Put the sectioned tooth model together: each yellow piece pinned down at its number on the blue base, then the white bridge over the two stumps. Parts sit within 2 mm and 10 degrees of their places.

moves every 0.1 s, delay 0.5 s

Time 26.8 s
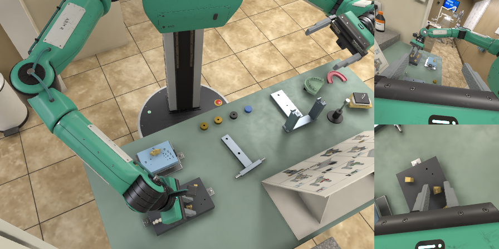C558 R504717316551585512522501402021e408642369 L587642397413508452451480585110e646686502

R499483502500501499500
R497478505500503499500
R494477510500505500500
R489476520500509500500
R483478530500513500500
R480483536500514500500e464478518
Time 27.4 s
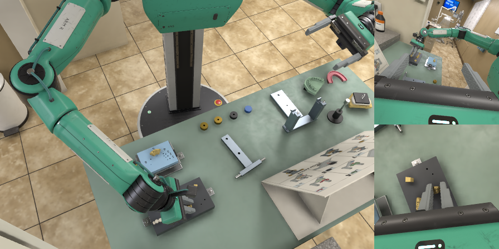C558 R504716316551585512522501402015e408642369 L587642397413508452451480585110e646686502

R480487538501514499500e467479519
R480492539501514499500
R480495539501514500500
R479498539501514500500
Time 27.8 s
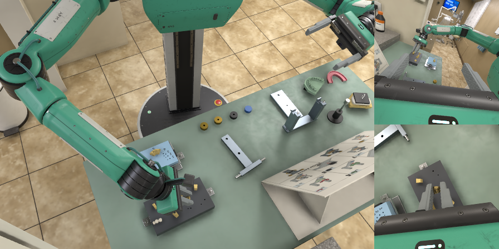C558 R502706321552585507513500401015e401635371 L587642397413508452451480585110e646686502

R479502538501515500500
R482506533501515500500
R486508527501514500500
R490511518500512500500
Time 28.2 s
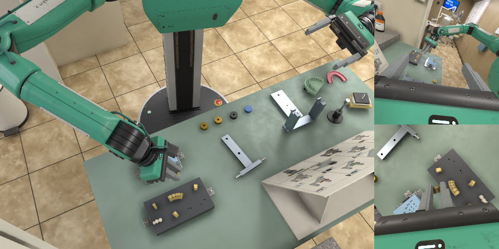C558 R493701337553585496492500400015e385626380 L587642397413508452451480585110e646686502

R494512510500509500500e495506503
R497507504500505500500e499503500
Re501500499
hold
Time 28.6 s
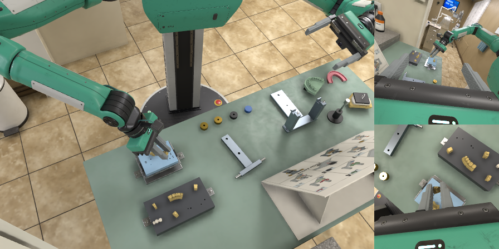C558 R485701352551585485470501405015e374623389 L586642397413508452451480585110e646686502

hold
R501500501
R502501501
R502503501
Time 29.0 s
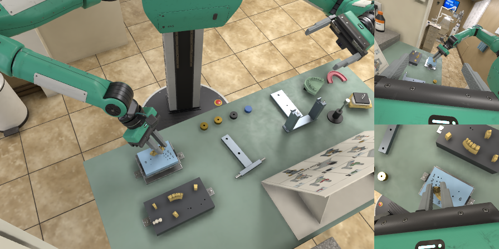C558 R482705357549585478457501410015e371625391 L586642397413508452451480585110e646686502

R500505501
R499506501
R498506501
R499505501
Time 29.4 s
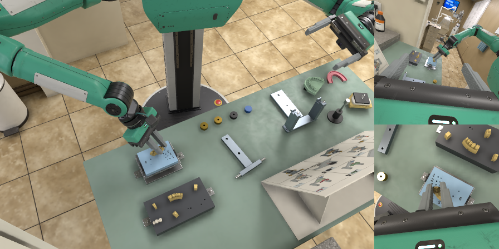C558 R482706357548585478457501410015e371625391 L586642397413508452451480585110e646686502

R499504501
hold
hold
hold
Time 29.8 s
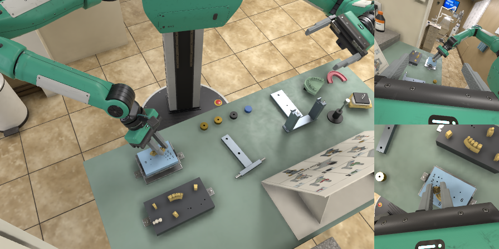C558 R482708357548585478457501410015e372626390 L587642397413508452451480585110e646686502

R499502501
R499504501
R499504501
R500502501
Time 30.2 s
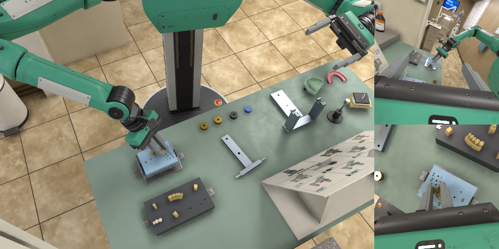C558 R482710357548585478457501410015e372627390 L587642397413508452451480585110e646686502

hold
R500501501501500500510
R499501501501500500508
hold
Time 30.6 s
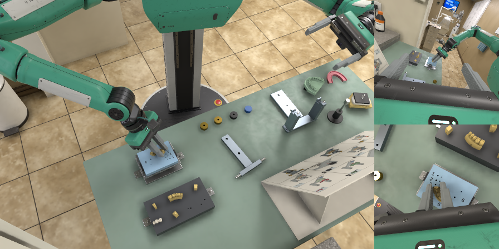C558 R482711357548585478457501410015e372628390 L587642397413508452451480585110e646686502

hold
R500499501
hold
hold
hold
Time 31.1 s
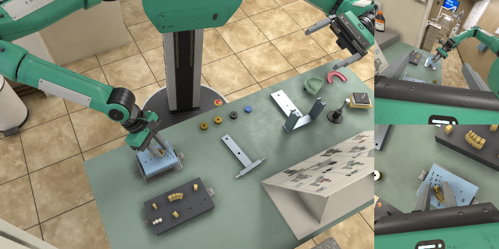C558 R482712357548585479457502410025e372628390 L587642397413508452451480585110e646686502

R499491501
R499483501e499489502
R500480498499497500500
R500483495500492500506
R499485486500487501500
R498487479500484501500
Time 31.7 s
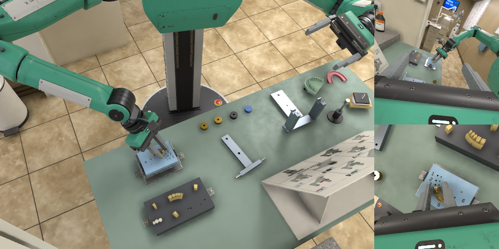C558 R482712357548585479457502410023e372628390 L587642397413508452451480585110e646686502

R498490475500483500500
R497494474500482500500
R497497474499482500500
R498499474499482500500
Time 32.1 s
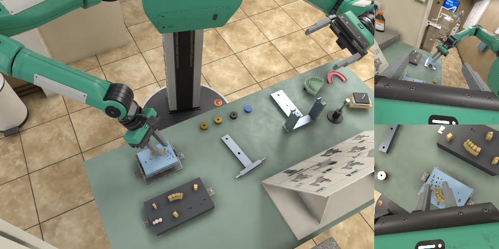C558 R482705356549585481462502408029e372624391 L587642397413508452451480585110e646686502

R497501473499482500500
R497502474500482500500
R497504474500482501500
R497506474499482501500
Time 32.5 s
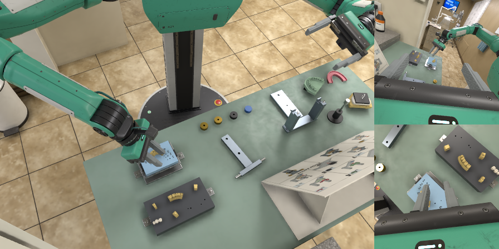C558 R481701345552585494486502401029e374623389 L587642397413508452451480585110e646686502

R497508475499483500500e526509483
R497510477499483500500
R497512481499482501500
R497513486499483501500
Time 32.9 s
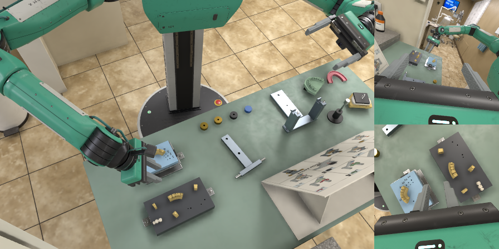C558 R481701333552585508513501401029e380628383 L587642397413508452451480585110e646686502

R497512492499486500500
R498510498500489500500
R499505501500494500500
hold
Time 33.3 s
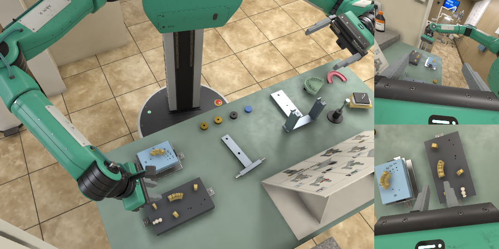C558 R480705322548585521539501408029e391633376 L587642397413508451451480585110e646686502

hold
R499507501
R499514502
R499514502
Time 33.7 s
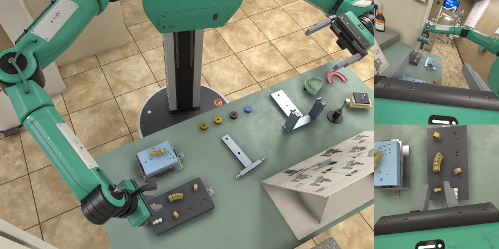C558 R479710318542585531558501419029e400638372 L587642397413508452451480585110e646686502

R500509501
R500505501
R499502501
hold
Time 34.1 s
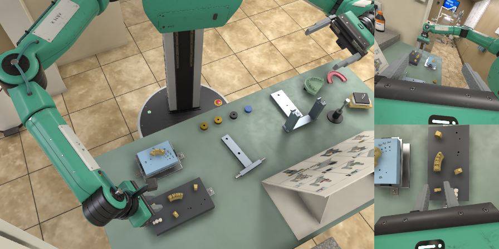C558 R479712318542585531559501419029e401638372 L587642397413508452451480585110e646686503

R499499501500500500471
hold
hold
hold
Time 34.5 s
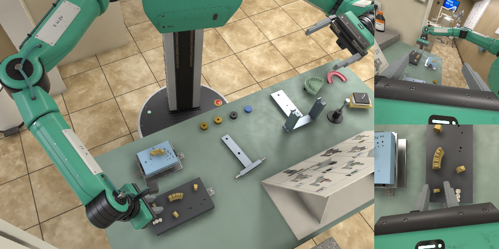C558 R479717318542585531559501419029e401641372 L587642397413508452451480585110e646686502

hold
hold
R499492501
R499484501
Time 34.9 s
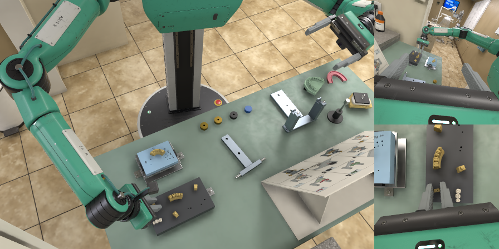C558 R479717318541585531559501419015e401641372 L587642397413508452451480585110e646686502

R500482502500503500500
R501484504500506500500
R501484508500511500500
R502483512500516499500e480485509
R502484516500518499500e478484511
R503486519500518500500e478488512
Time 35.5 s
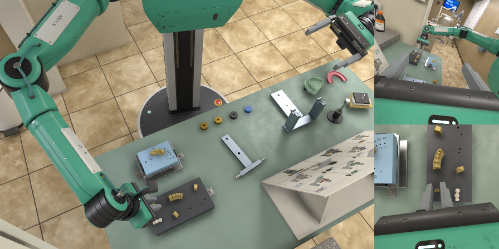C558 R479714318542585531559501419015e401640372 L587642397413508452451480585110e646686502

R503489520500517500500e480490512 Le502499499
R503491520500517500500
R503493520500517500500
R503494521500518500500
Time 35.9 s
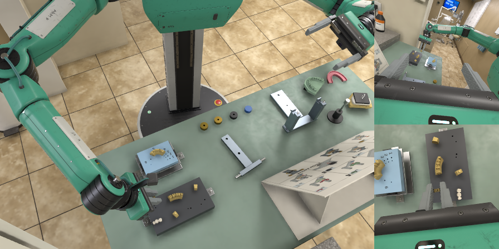C558 R480707321546586524545501411015e394635375 L587642397413508452451480585110e646686502

R503495522500518499500
R503496522501517499500
R503498522501517500500
R503499522500518500500e497483505
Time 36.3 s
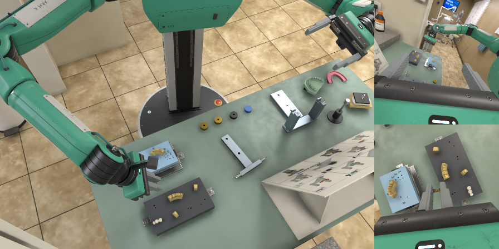C558 R481702329550586511520501402015e384629380 L586642397413508452451480585110e646686503

R502499522500518500500
R502500522500518500500
R502503521501517500500
R502505520501517500500
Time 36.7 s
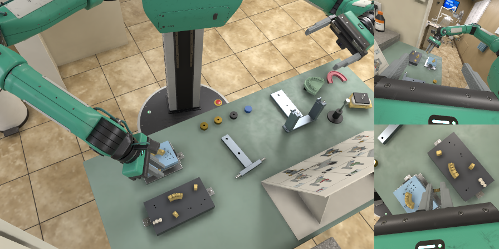C558 R483701338552586498493501400015e378624385 L586642397413508452451480585110e646686503

R501507517500518500500
R501509513500518500500e504507495
R500508508500515500500
R499507504500512500500
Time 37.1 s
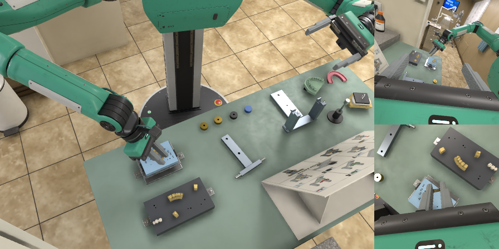C558 R484701347549586484467501406015e376617387 L587642397413508452451480585110e646686502

R499504501500507500500
R499501501
hold
hold
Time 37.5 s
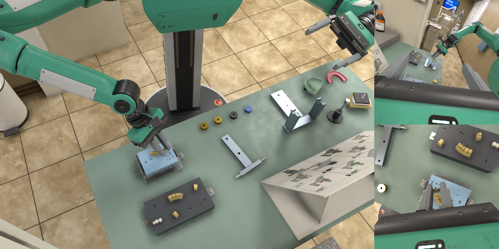C558 R484704354543586472444501417015e377619387 L586642397413508452451480585110e646686502

R500502501
R500506500
R499507501
R498506501
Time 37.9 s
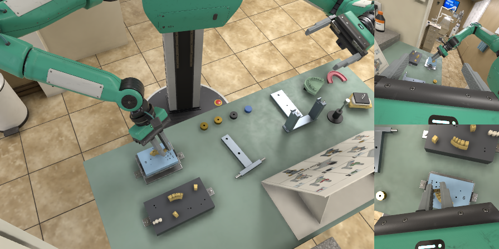C558 R484706355539586468435501424015e378622385 L587642397413508452451480585110e646686502

R498505501
R499504501
hold
hold
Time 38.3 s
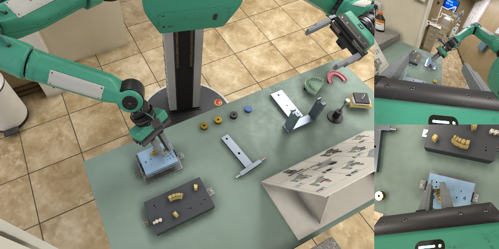C558 R485708355539586468435501424015e378622385 L587642397413508452451480585110e646686502

hold
R499501501
R499504501
R499504501
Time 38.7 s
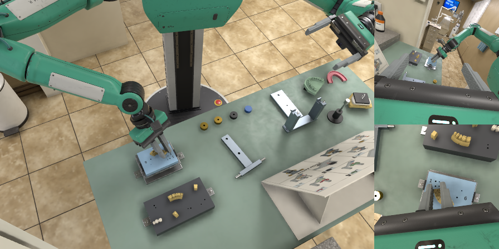C558 R484710355539586468435501424015e378624385 L587642397413508452451480585110e646686502

R499503501
hold
R499501502501500500510
R499501502501500500508
R499500501500500500500
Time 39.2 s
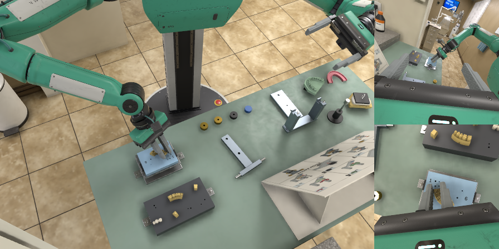C558 R484711355539586468435501424015e378625385 L587642397413508452451480585110e646686502

Re501497499
hold
R500499501
hold
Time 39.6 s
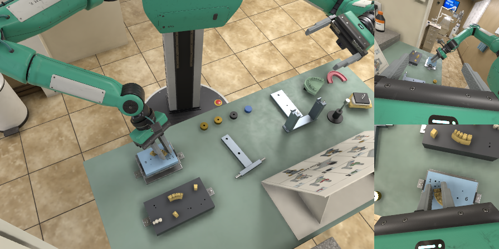C558 R484712355539586468435501424025e378625385 L587642397413508452451480585110e646686502

hold
R499491501
R500483501
R503478498500496500500
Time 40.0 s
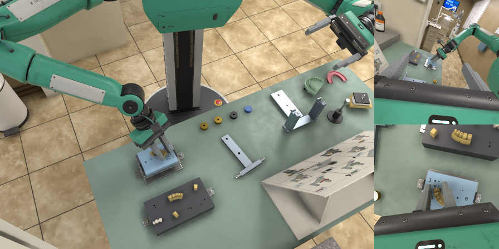C558 R484712355539586468435501424023e379625385 L587642397413508452451480585110e646686502

R508479493500491500506e506480498
R517483484500487500500e516479491
R524488477500483500500e525484485
R528494473500481500500e529490482
R528499471499481500500
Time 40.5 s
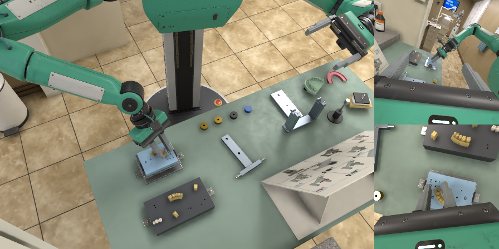C558 R484708355539586468435501424023e378623385 L587642397413508452451480585110e646686502

R527505473499481500500
R525509475500481500500
R521514479500480499500
R516516485499481499500
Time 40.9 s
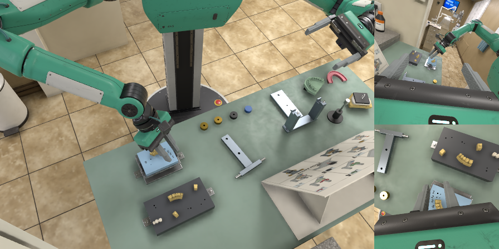C558 R491701349544586476450501413029e384615382 L587642397413508451451480585110e646686502

R509516492499484500500
R503512497499488500500
R500507500499493499500
hold
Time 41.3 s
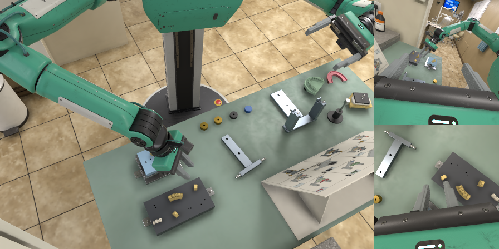C558 R503703336549586489477501403029e396619374 L587642397413508452451480585110e646686503

R499499501500500500500
hold
R499501501
R499507501
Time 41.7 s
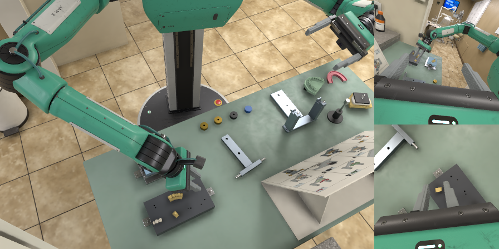C558 R509710332551586501501501400029e402629371 L587642397413508452451480585110e646686503

R498513501
R499513501
R499509501
R499505501
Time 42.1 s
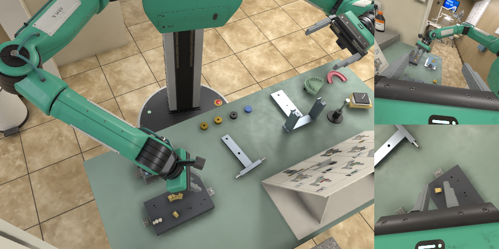C558 R509711332551586502503501400029e402630371 L587642397413508452451480585110e646686503

R499502501
hold
R499499501500500500471
hold
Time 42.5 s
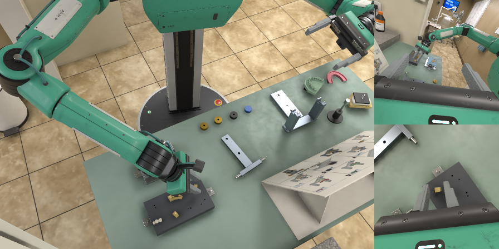C558 R508715332551586502503501400029e403633370 L587642397413508452451480585110e646686503

hold
hold
hold
hold
